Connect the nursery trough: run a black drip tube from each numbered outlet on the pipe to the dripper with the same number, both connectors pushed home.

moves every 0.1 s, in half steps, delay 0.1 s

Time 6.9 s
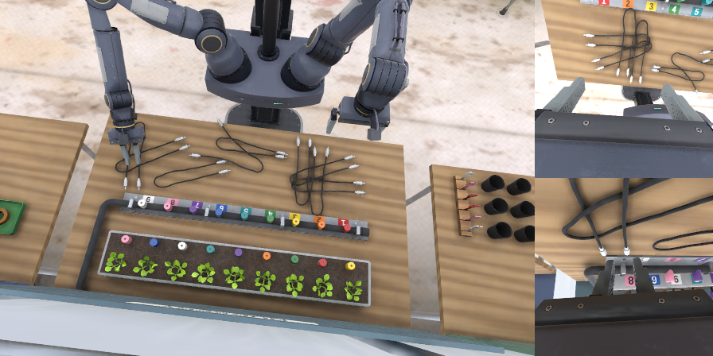C569 R390775365507571430600500510026e388672454 L563690354500600500401500511110e583638430

hold
hold
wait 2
R504496503
hold
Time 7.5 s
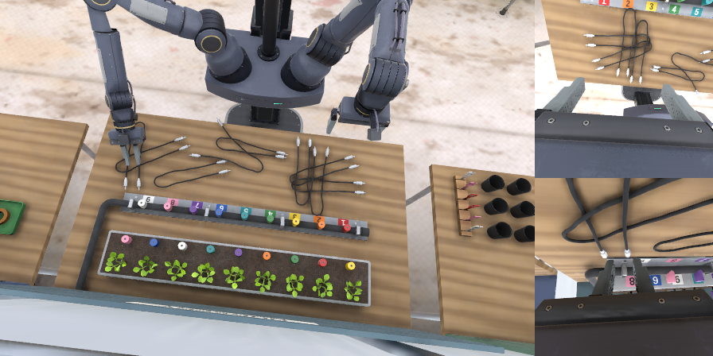C569 R389776365507571430600500509026e387673455 L563690354500600500401500511110e583637430

hold
hold
R504506481
R507514461
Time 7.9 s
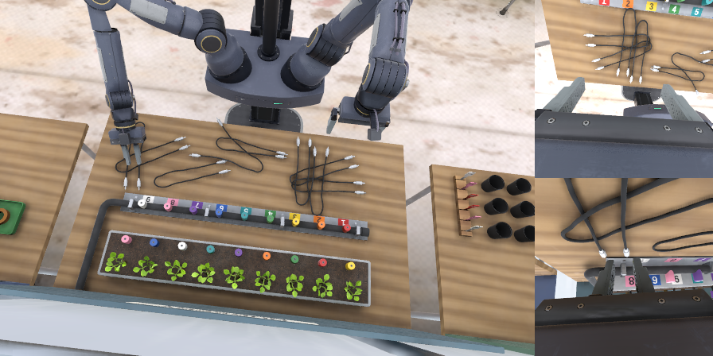C569 R390776365507571430600500509026e387673455 L563690354500600500401500511110e583637430

R510524448500498500500
R511530444500496502500
R509532455
R505526471
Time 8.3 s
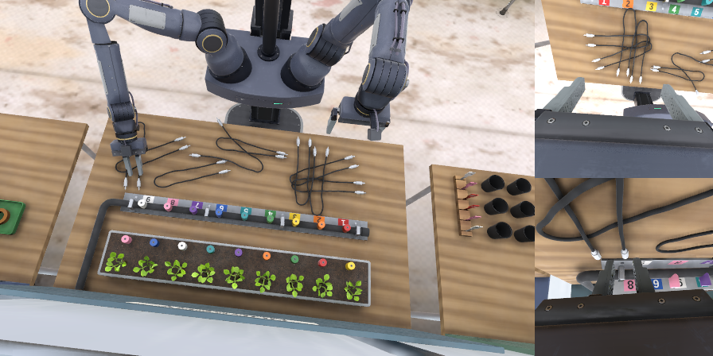C569 R392781355508571430599500511026e384682449 L563690354500600500401500511110e583637430

R502518486
R501512494
hold
hold
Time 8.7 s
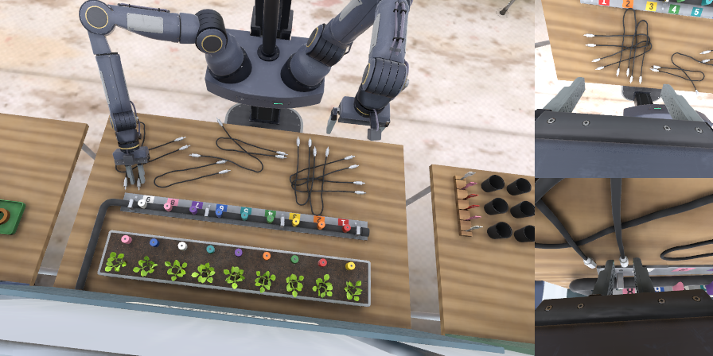C569 R392786350507571430599500511026e380692449 L563690354500600500401500511110e583637430

hold
R502498502500500500474
hold
hold
hold
